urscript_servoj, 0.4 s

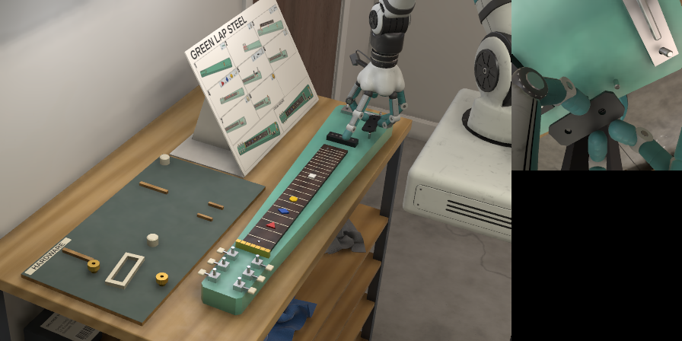R joints 48 41 113 1 26 128, 377 -351 78, 0 1 -100, -100 -5 0, 26, tips 0 -24 133, 111 -36 130, 11 16 132, -11 16 132, -108 -35 134. Torso joints 811. Base. Camera -56 1243 976, 35 -77 -54, -90 -44 4
servoj([0.8395, 0.7224, 1.9686, 0.0114, 0.4565, 2.2422])
rq_move(213)
set_thumb([0.000, -0.024, 0.133])
set_index([0.111, -0.036, 0.130])
set_middle([0.011, 0.016, 0.132])
set_ring([-0.011, 0.016, 0.132])
set_little([-0.108, -0.035, 0.134])
set_torso([0.811])
set_base([0.000, 0.000, 0.0000])

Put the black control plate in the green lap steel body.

servoj([0.8637, 0.7856, 1.9039, 0.0001, 0.4522, 2.2805])
rq_move(237)
set_thumb([0.000, -0.019, 0.131])
set_middle([0.010, 0.013, 0.130])
set_ring([-0.010, 0.013, 0.130])
set_little([-0.110, -0.036, 0.131])
